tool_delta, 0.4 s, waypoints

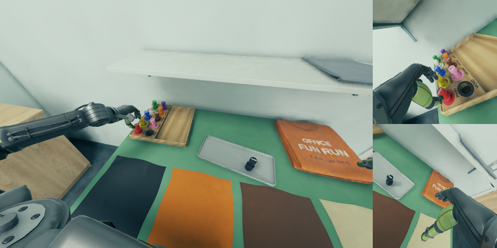R 441 288 111, 0 100 0, 31 0 95, 96, tips 15 -12 123, 21 106 124, 4 106 125, -13 107 122, -28 104 102. L -260 414 479, 5 96 27, -14 27 -95, 45, tips 16 -17 125, 24 -77 126, 6 -77 125, -10 -40 66, -21 -39 59. Base. Head 18 42. Camera 512, 0 67 74, 100 0 0

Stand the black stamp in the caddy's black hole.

R500500500500500500500 L647529480501507523501t500500500i500499500m500500500r500501500l500500500 B500500500
